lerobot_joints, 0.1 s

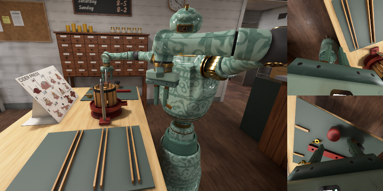R joints 124 95 -117 75 -125 106 -155, 346 -676 104, 1 0 -100, -97 -22 -1, 74. L joints 131 55 -109 119 -104 106 -121, 416 242 228, 1 0 -100, 53 -85 0, 22. Torso joints 297. Base. Camera 726 628 442, -48 -80 -36, -86 51 2
{"right_j1.pos": 124.2, "right_j2.pos": 94.9, "right_j3.pos": -116.9, "right_j4.pos": 75.4, "right_j5.pos": -124.9, "right_j6.pos": 105.7, "right_j7.pos": -155.3, "right_grip.pos": 67, "left_j1.pos": 131.2, "left_j2.pos": 54.9, "left_j3.pos": -109.3, "left_j4.pos": 119.3, "left_j5.pos": -104.5, "left_j6.pos": 106.4, "left_j7.pos": -120.8, "left_grip.pos": 20, "t1.pos": 297.2, "forward.pos": 0.0, "left.pos": 0.0, "turn_left.pos": 0.0}

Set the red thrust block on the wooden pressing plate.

{"right_j1.pos": 123.7, "right_j2.pos": 93.9, "right_j3.pos": -117.5, "right_j4.pos": 73.3, "right_j5.pos": -123.5, "right_j6.pos": 104.4, "right_j7.pos": -156.0, "right_grip.pos": 67, "left_j1.pos": 131.2, "left_j2.pos": 54.8, "left_j3.pos": -109.3, "left_j4.pos": 119.3, "left_j5.pos": -104.4, "left_j6.pos": 106.4, "left_j7.pos": -120.8, "left_grip.pos": 20, "t1.pos": 297.2, "forward.pos": 0.0, "left.pos": 0.0, "turn_left.pos": 0.0}
